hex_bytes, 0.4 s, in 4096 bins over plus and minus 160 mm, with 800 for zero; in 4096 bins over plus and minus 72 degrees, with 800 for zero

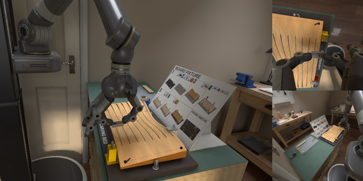R -38 284 488, 0 100 0, -92 0 -39, 32, tips 0 -29 158, 30 100 173, 0 26 160, -30 100 173. Base. Camera 407, 3 32 95, 100 -9 0

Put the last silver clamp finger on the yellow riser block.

98D8BA8B67FD7FA864E31800800800800800800800800800800800800800800800
